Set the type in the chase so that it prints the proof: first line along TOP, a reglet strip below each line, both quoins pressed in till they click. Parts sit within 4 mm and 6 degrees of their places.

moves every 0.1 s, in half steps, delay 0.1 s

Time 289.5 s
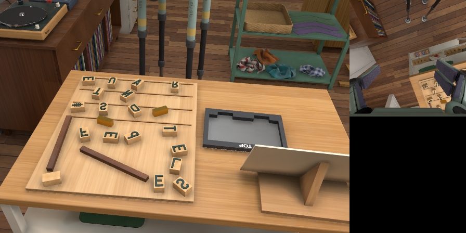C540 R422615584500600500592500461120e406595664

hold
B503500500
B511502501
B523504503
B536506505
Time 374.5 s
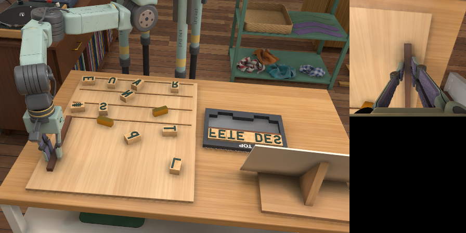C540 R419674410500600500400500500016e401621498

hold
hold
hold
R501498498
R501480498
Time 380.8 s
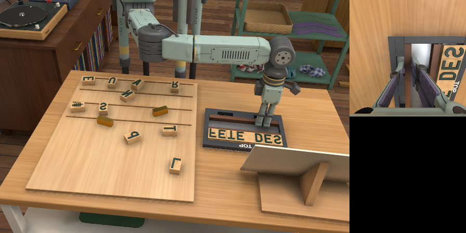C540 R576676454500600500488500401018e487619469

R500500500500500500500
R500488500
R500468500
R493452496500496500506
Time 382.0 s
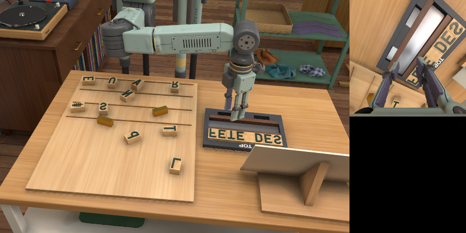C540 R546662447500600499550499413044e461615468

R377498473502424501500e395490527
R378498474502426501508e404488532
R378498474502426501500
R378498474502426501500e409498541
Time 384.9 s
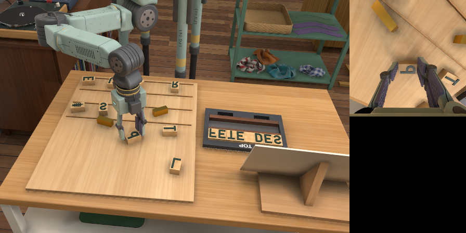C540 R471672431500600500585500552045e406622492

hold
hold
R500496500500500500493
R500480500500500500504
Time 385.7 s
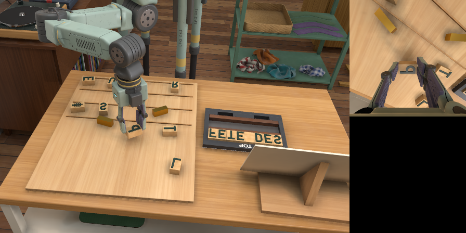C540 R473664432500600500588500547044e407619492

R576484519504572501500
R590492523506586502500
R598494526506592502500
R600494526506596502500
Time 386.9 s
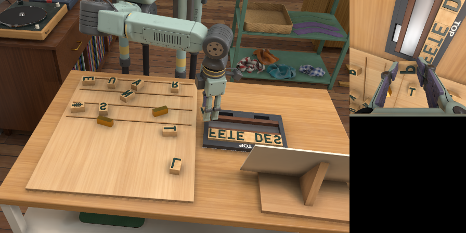C540 R532662447501599513514512402044e446603474

R541502510502540504500
R519510505502520501500
R507518501500508500500
R500518500
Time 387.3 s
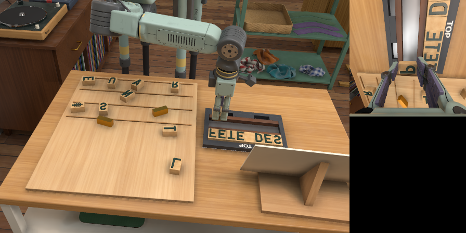C540 R539664450501599514489514402044e454602473

R500512500
hold
hold
hold
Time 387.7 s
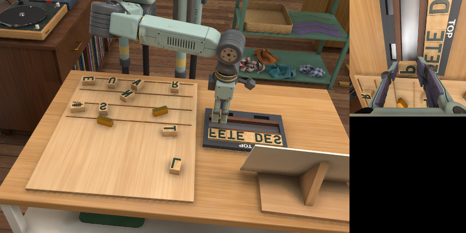C540 R539666449502599514488514402044e453604472

R500514500
R498526499
R498522496
R497510495
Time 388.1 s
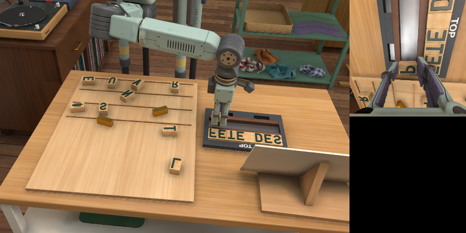C540 R539669449502599514489514402044e453605472

R496504499493500502500
R495508503485500503500
R496514505480500502500e488490505
R495516506482500503500e489502501
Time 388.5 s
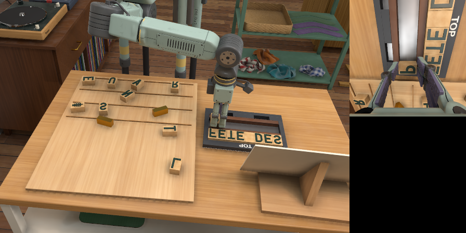C540 R539671450501600507489507401044e453604472

R495514503489500501500e491510498
R495510503e491520495
Re495514496
hold
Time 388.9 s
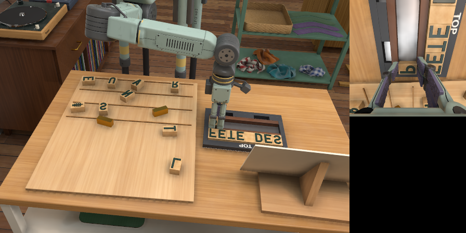C540 R538673450500600500489500401044e450606472

hold
R500502500500500500510
R498500499500500500506
hold
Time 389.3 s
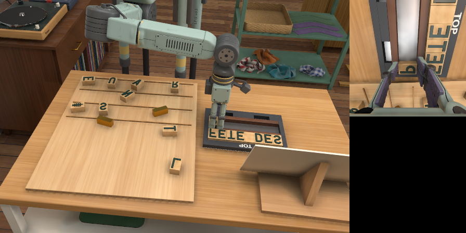C540 R538673450500600500489500401047e450606472

R500500500
R502494501
R502482501
R496466492500500500504
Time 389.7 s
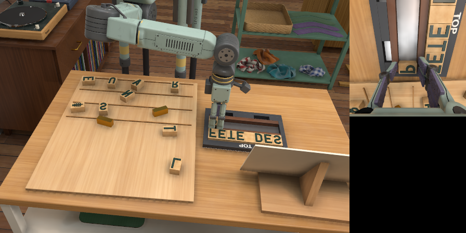C540 R537672450500600500489500401051e450606472

R487456479500502500500
R472458456
R457474433500504500500
R445488413
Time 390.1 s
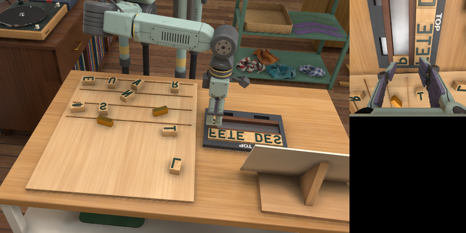C540 R533664444500600500488500401054e448603474

R438494399500504500500
R435494394500504500500
R433492393499506502500
R435490397499506502500
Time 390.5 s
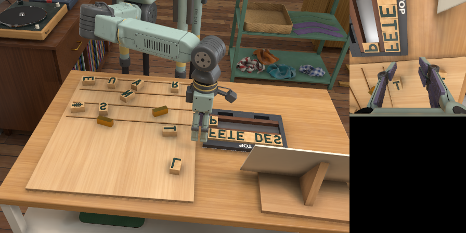C540 R521662423501600501485501401055e446606473

R440490406
R452494424499502502500
R463496441497502500500
R481502466497502500500
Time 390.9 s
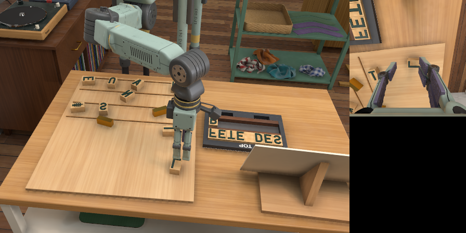C540 R509661404500600501482501402054e449608472

R493512486
R500518497
R500516500
R500510500
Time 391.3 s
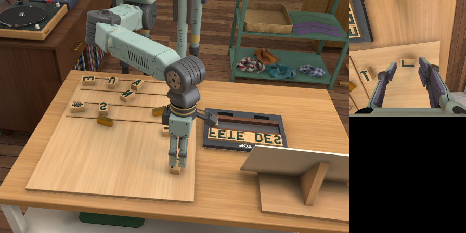C540 R507663402500600500481500402054e450610471

hold
hold
hold
R500512500
R500526500
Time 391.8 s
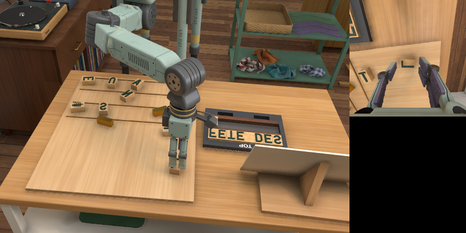C540 R507664401500600500481500402055e450611471

R500534500
R500532500
R500522500
R500514500500500500485
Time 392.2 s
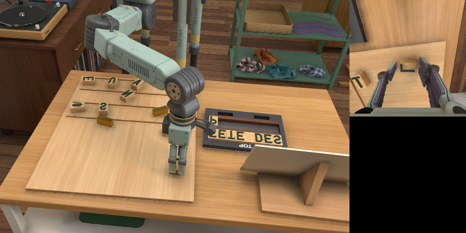C540 R507671402500600500481500402055e449613470

hold
hold
hold
R500500500
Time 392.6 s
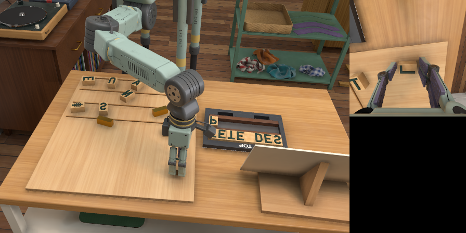C540 R507672401500600500481500402054e449614470

hold
hold
hold
R500500500500500500493
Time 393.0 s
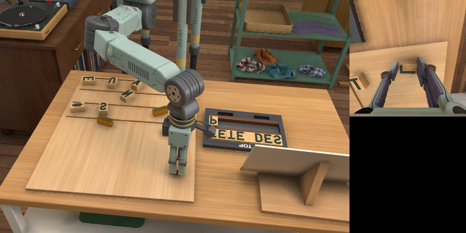C540 R507672401500600500481500402045e449614470

R500500500500500500504
R500498500
R500482500
R503462503
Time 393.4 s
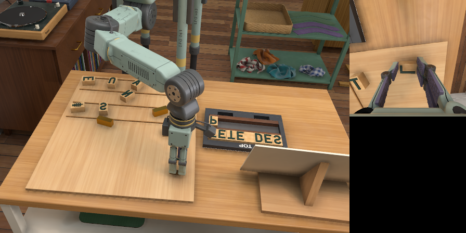C540 R507671401500600500481500402044e449614470

R513452513
R525456529503500500500
R543470554506498499500
R564482576508496499500
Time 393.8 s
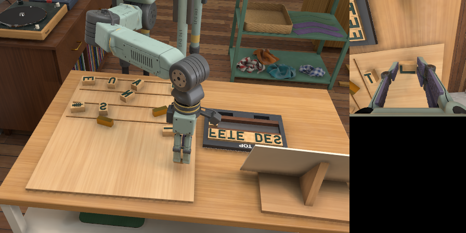C540 R511662406500600501481501402044e450610471

R577492592508494499500
R585496601510494498500
R586500603510496498500
R589502605511496499500
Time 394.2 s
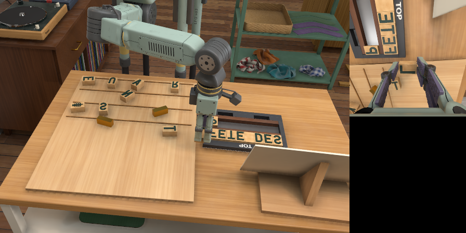C540 R527661425501600506485506401044e451607472

R581506596510496498500
R572508586510496498500
R553506565507496498500
R538506545
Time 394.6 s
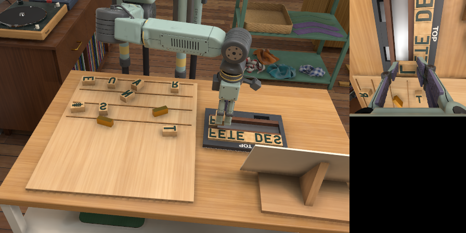C540 R543662445501599513488513402044e457607471

R517512520
R505518507
R500518500
R500512500
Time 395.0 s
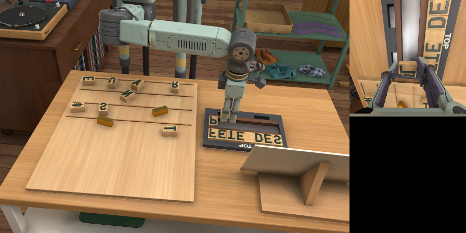C540 R546665449501599513489514402044e460608470

R500506500
hold
hold
R498514499
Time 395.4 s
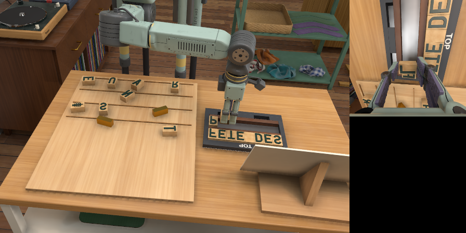C540 R546666449502599513489513402044e460609470

R500524497502500501500
R498522496
R498512496500500500500
R496506499492500501500
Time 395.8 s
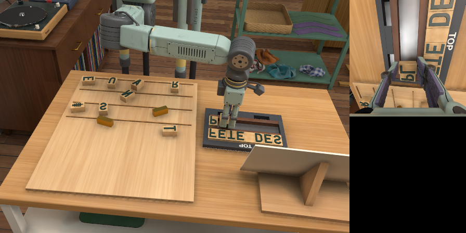C540 R546670448501599514489514402044e460610469

R496506505483500502500
R496512505480500502500
R496516505483500502500
R495514503490500502500
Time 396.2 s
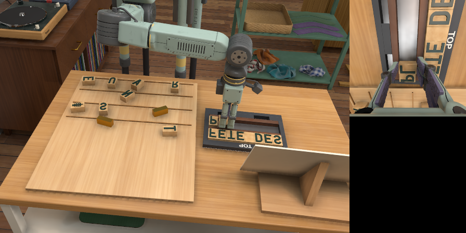C540 R545671449500600505489505401044e458608470

R495508503
R496504502
R499502502500500500500
hold
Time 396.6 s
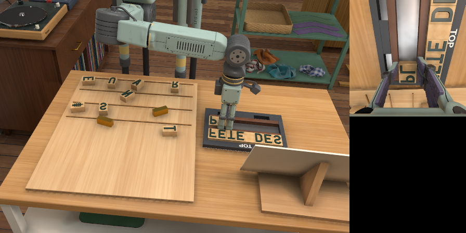C540 R545673450500600500489500401044e457608470

hold
R500502500500500500510
R500502500500500500506
hold
R500500500
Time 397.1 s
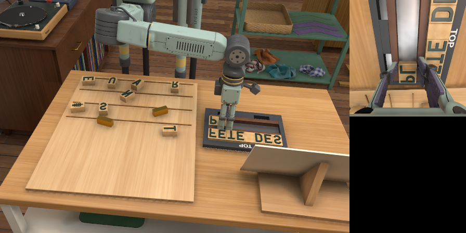C540 R545673449500600500489500401051e457608470

R500492500
R500480500
R500468500
R500460500
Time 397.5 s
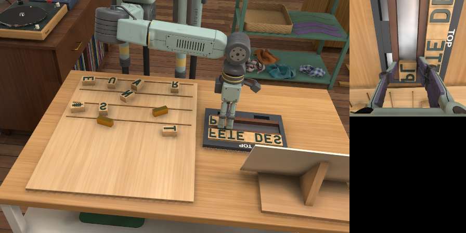C540 R544671449500600500489500401051e457607471

R500466500
R500482500
hold
hold
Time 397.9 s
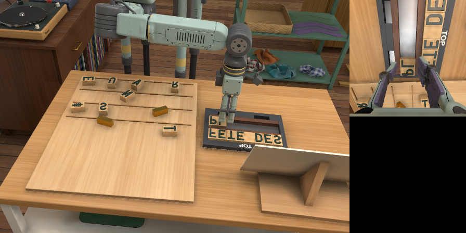C540 R544665449500600500489500401050e457604472

B499500500
B490501500
B476503500
B461505500
B456506500
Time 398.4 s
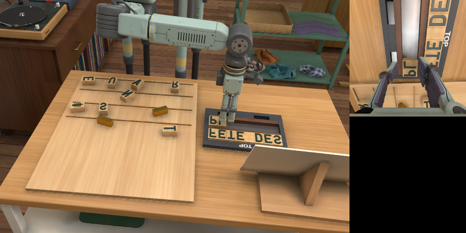C540 R546666453500600501489501401051e459604475

B461505500
B477503500
hold
hold
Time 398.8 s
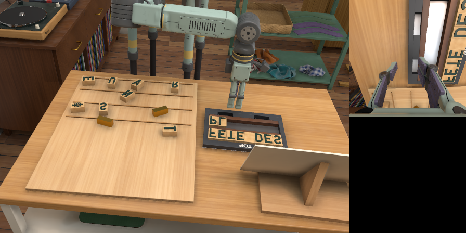C540 R553665467500600500489500401051e466604489

hold
hold
hold
hold
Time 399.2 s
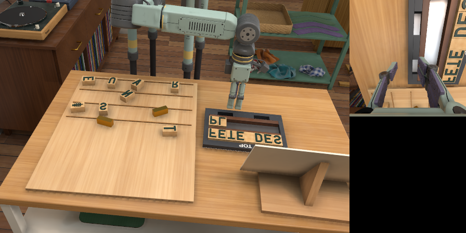C540 R553665467500600500489500401051e466604489

R500500500
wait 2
R485496506500502500504
R467492514500506500500
R441490524500510500500e439504511
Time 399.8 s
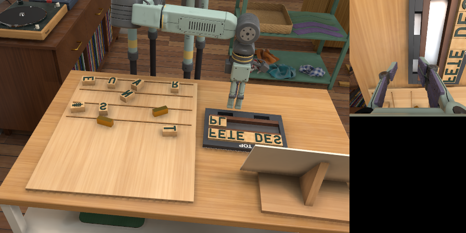C540 R552665467500600500488500401052e465604489

R418490533500512500500e415518515
R401490538500514500500e399510528
R392486543502516501500e392496543
R389486546502516501500
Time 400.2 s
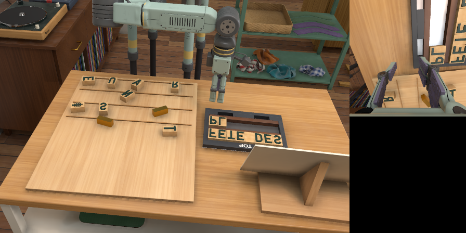C540 R540663473500600499481499402054e448605493

R386488546502516501500
R388490545502518501500
R389492546503518500500
R389496546503516500500
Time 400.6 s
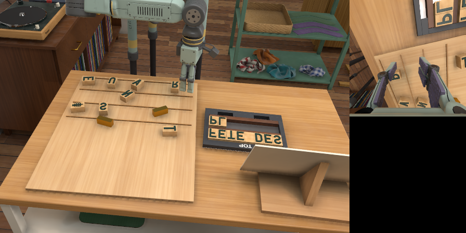C540 R513660483500600499468499405055e426603506

R386498546502516501500
R386500546502518501500
R390502544502518501500
R395504542502516501500e433514616
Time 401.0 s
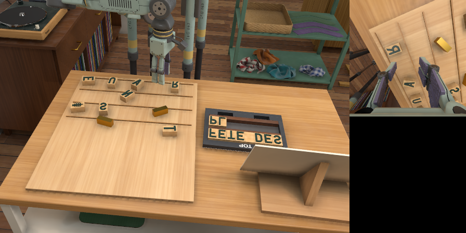C540 R490660492501600499457499410055e406606526

R408504538502514501500e452510605
R429502529502510501500
R453504519502506501500
R478510508
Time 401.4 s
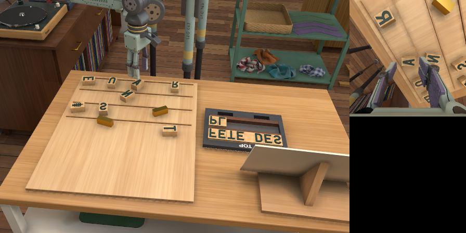C540 R471660500501600499448500415055e394609548

R493518502
R500518500502500501500
R500512500
R500506500
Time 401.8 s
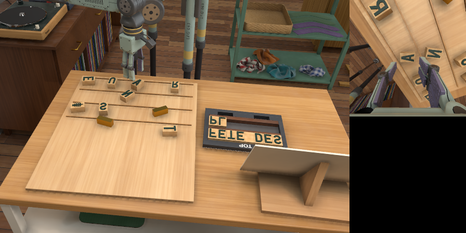C540 R468663501500600500447500415055e393611551

hold
R500500500
hold
R500502500
R500514500
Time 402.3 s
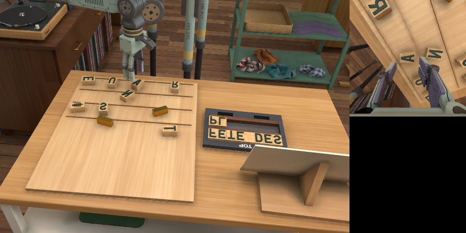C540 R468664501500600500447500415055e393611550

R499526502
R500532503
R500528500
R500522500
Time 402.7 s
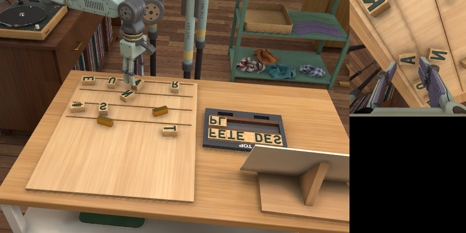C540 R468669501500600500447500415055e393613550

R500514500500500500485
hold
hold
hold
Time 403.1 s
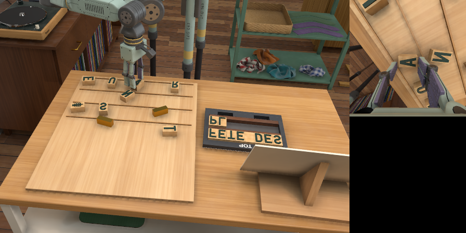C540 R468672501500600500447500415047e392614550

hold
hold
R500498500500500500493
R500482500500500500504
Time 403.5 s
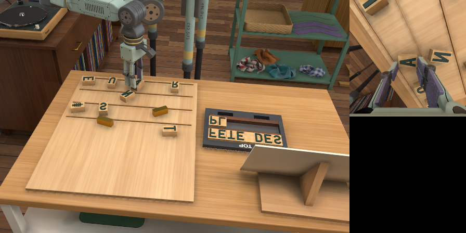C540 R468672501500600500447500415044e392614550

R503462497500502500500
R515452492500514500500
R532456480503528500500
R558470462504552501500
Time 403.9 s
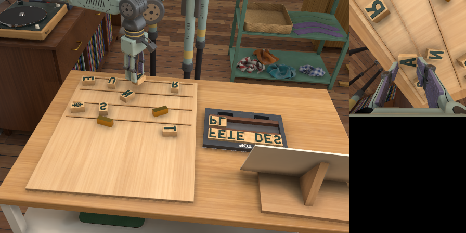C540 R470664500500600500441500419044e394611549

R579484449504574501500e555454405
R596490437503590503500e567486379
R607492433503598503500e578496375
R613494430503602503500e588500381
